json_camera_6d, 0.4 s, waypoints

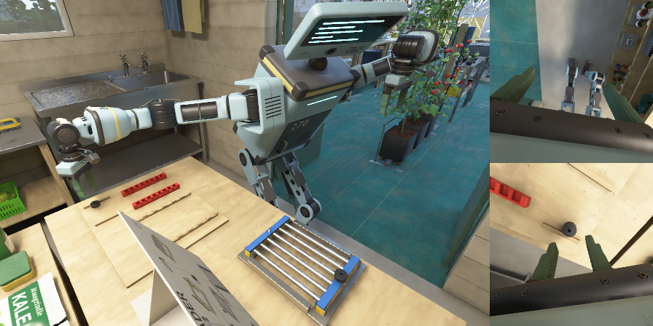R -533 87 865, 2 86 52, -9 52 -85, 44. L 548 -208 954, 2 86 52, -81 32 -50, 110. Base. Camera 597, -2 -86 -51
{"right": {"position": [-0.533, 0.087, 0.865], "rotation": [0.996, 0.030, -0.082, -0.086, 0.516, -0.853], "gripper": 0.044}, "left": {"position": [0.548, -0.208, 0.954], "rotation": [0.591, 0.404, -0.698, -0.806, 0.321, -0.497], "gripper": 0.110}, "base": [0.000, 0.000, 0.000]}

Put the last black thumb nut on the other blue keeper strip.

{"right": {"position": [-0.528, 0.138, 0.899], "rotation": [0.996, 0.031, -0.082, -0.086, 0.516, -0.852], "gripper": 0.044}, "left": {"position": [0.548, -0.208, 0.954], "rotation": [0.591, 0.404, -0.698, -0.806, 0.321, -0.497], "gripper": 0.110}, "base": [0.000, 0.000, 0.000]}
